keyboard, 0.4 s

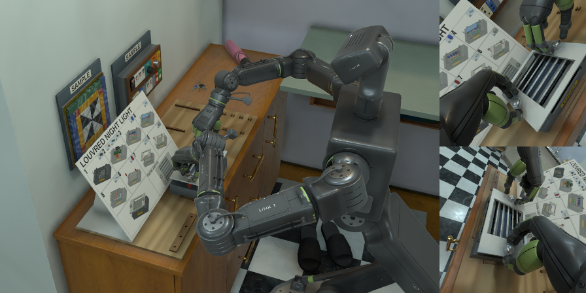R -21 1085 1434, -2 100 -3, -61 -4 -79, 28, tips 15 25 124, 24 69 125, 7 69 125, -10 40 66, -22 39 59. L -76 1082 1278, -3 100 3, 68 5 -73, 29, tips 15 -25 124, 24 -69 126, 6 -69 126, -10 -39 65, -21 -40 58. Base. Camera 1181, 1 61 80, 100 -2 0

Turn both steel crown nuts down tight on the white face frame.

R> a1 f1 w1 q45 x7 thumb 0 3 0 index 0 -4 0 middle 0 -4 0 L> f1 w1 q46 x10 thumb 0 -4 0 index 0 6 0 middle 0 6 0 ring 0 -1 0 little 0 1 1
